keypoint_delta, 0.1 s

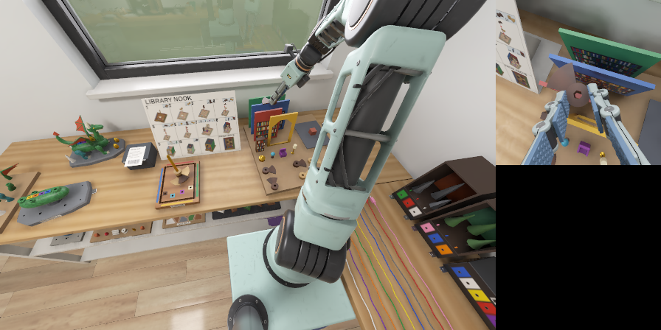R 122 422 651, -34 89 32, 69 0 73, 29. Base. Head -10 55. Camera 1480, 0 82 57, 100 0 0

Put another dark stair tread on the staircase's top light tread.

R442498471517500526515500502 B500500500
